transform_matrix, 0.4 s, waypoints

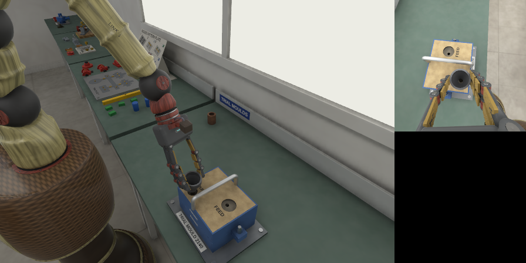R 242 -485 1016, -7 -42 -91, -98 18 0, 52. Camera -99 -801 1524, 62 51 -60, 61 -79 -5
matrix: -0.165 -0.984 -0.072 0.242 -0.891 0.180 -0.416 -0.485 0.422 -0.004 -0.907 1.016; gripper: 0.052

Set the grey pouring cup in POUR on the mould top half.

matrix: -0.154 -0.985 -0.074 0.240 -0.890 0.171 -0.422 -0.487 0.428 0.001 -0.904 1.007; gripper: 0.044
